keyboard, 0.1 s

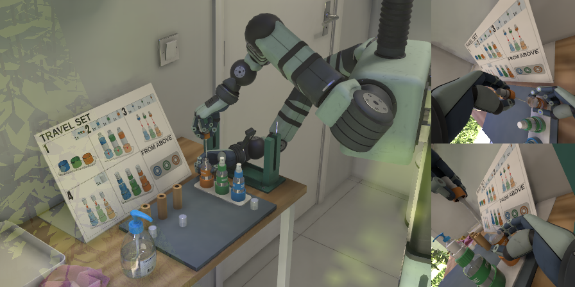R -28 884 1475, -31 3 -95, -95 0 32, 24, tips 11 21 104, 19 58 105, 2 58 105, -8 36 47. L -27 767 1468, -1 100 -1, 97 1 23, 15, tips 13 -26 104, 20 -55 106, 5 -53 104, -8 -36 47. Base. Camera 953, 0 48 88, 100 0 0

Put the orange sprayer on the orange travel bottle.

R> x14 L> x15
